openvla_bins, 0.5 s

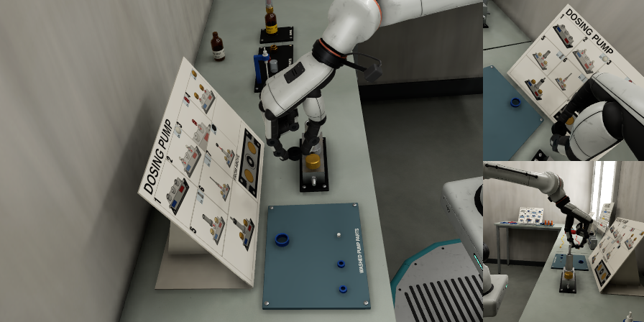R 105 -23 1000, 12 75 65, -98 20 -6, 11, tips 21 43 176, 22 87 178, 9 63 90, -14 59 80, -31 59 73. Camera 793, -14 -75 -65

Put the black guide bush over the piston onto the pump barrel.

147 46 141 129 127 127 0 128 128 128 128 128 128 128 129 127 128 129 128 128 128 128
